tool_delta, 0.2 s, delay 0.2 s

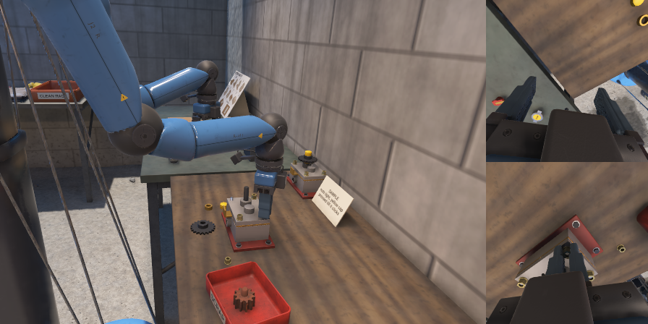R 76 429 764, 0 100 0, -26 0 -97, 12. L -112 347 1131, 0 100 0, -53 0 -85, 94. Base. Camera 517, 2 36 93, 100 -4 0

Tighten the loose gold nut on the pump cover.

R500499499500500607488 L500500500 B500500500
